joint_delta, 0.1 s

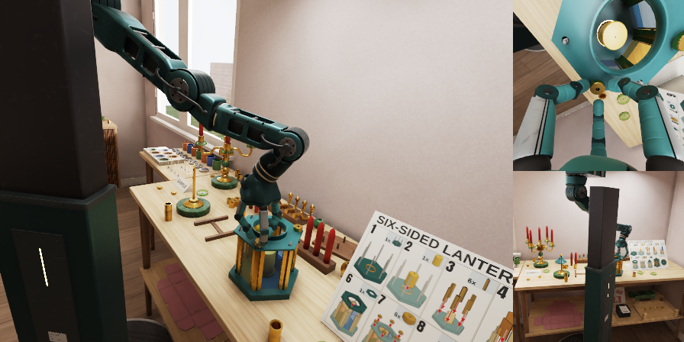R joints 108 52 27 0 -113 -1, -68 -472 185, -3 -10 -99, -29 -95 11, 31, tips 0 -24 152, 21 12 152, -21 12 152. Torso joints 832. Base. Camera -634 -473 544, 94 4 -33, 8 -99 9

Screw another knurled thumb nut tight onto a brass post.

R472491517342520228501t500500500i500500500m500500500 B500500500
